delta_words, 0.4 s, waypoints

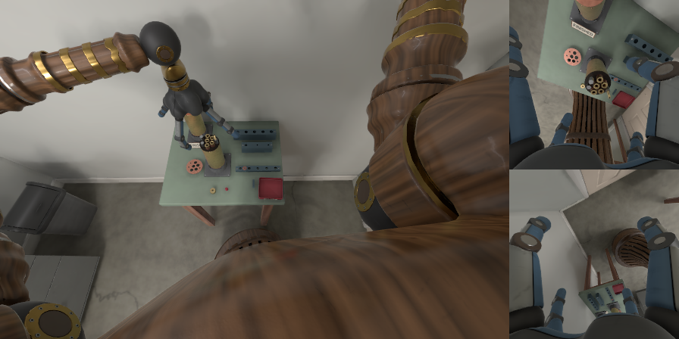R 668 402 284, 0 100 0, -93 0 -37, 195, tips 0 -110 179, 109 0 179, 0 109 179, -109 0 179. L -195 545 421, 3 100 -2, 33 1 94, 151, tips 0 89 179, 146 0 158, 0 -82 179, -143 0 161. Base. Camera 829, 0 91 43, 100 0 0

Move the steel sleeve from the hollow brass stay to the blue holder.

R away 1 tipaway 0 L right 25 up 20 near 5 ccw 8 tipleft 1 close 29t500488500i500500500m500519500r496500496 B500500500
